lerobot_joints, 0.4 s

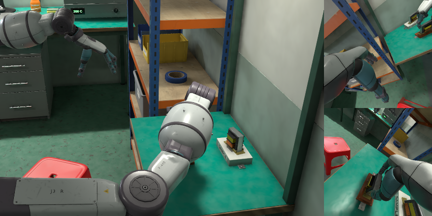R joints 116 16 -72 70 94 -68 -31, 859 129 84, 2 0 -100, 16 99 0, 41, tips 21 17 153, 22 99 155, 9 56 78. L joints 95 93 -44 113 84 -68 22, 634 546 207, 0 1 -100, -100 1 0, 119, tips 22 14 152, 30 -130 154, 6 -130 154. Torso joints 292. Camera 357 -954 841, 32 82 -47, 94 -35 2
{"right_j1.pos": 115.9, "right_j2.pos": 15.6, "right_j3.pos": -72.4, "right_j4.pos": 69.9, "right_j5.pos": 93.5, "right_j6.pos": -67.8, "right_j7.pos": -31.3, "right_grip.pos": 34, "right_thumb_x.pos": 21.2, "right_thumb_y.pos": 16.6, "right_thumb_z.pos": 153.2, "right_index_x.pos": 22.1, "right_index_y.pos": 99.3, "right_index_z.pos": 154.6, "right_middle_x.pos": 8.6, "right_middle_y.pos": 56.1, "right_middle_z.pos": 78.4, "left_j1.pos": 94.5, "left_j2.pos": 93.2, "left_j3.pos": -44.0, "left_j4.pos": 113.0, "left_j5.pos": 84.0, "left_j6.pos": -68.4, "left_j7.pos": 21.6, "left_grip.pos": 100, "left_thumb_x.pos": 21.5, "left_thumb_y.pos": 13.7, "left_thumb_z.pos": 151.9, "left_index_x.pos": 29.9, "left_index_y.pos": -129.6, "left_index_z.pos": 153.6, "left_middle_x.pos": 5.8, "left_middle_y.pos": -130.1, "left_middle_z.pos": 154.5, "t1.pos": 292.2}

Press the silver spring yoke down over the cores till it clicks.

{"right_j1.pos": 115.9, "right_j2.pos": 15.6, "right_j3.pos": -72.1, "right_j4.pos": 70.0, "right_j5.pos": 93.5, "right_j6.pos": -68.4, "right_j7.pos": -31.2, "right_grip.pos": 24, "right_thumb_x.pos": 21.2, "right_thumb_y.pos": 16.5, "right_thumb_z.pos": 153.2, "right_index_x.pos": 22.1, "right_index_y.pos": 99.5, "right_index_z.pos": 154.6, "right_middle_x.pos": 8.7, "right_middle_y.pos": 56.1, "right_middle_z.pos": 78.3, "left_j1.pos": 94.6, "left_j2.pos": 93.2, "left_j3.pos": -43.9, "left_j4.pos": 112.9, "left_j5.pos": 84.0, "left_j6.pos": -68.6, "left_j7.pos": 21.6, "left_grip.pos": 100, "left_thumb_x.pos": 21.5, "left_thumb_y.pos": 13.7, "left_thumb_z.pos": 151.9, "left_index_x.pos": 29.9, "left_index_y.pos": -129.6, "left_index_z.pos": 153.6, "left_middle_x.pos": 5.8, "left_middle_y.pos": -130.1, "left_middle_z.pos": 154.5, "t1.pos": 291.5}
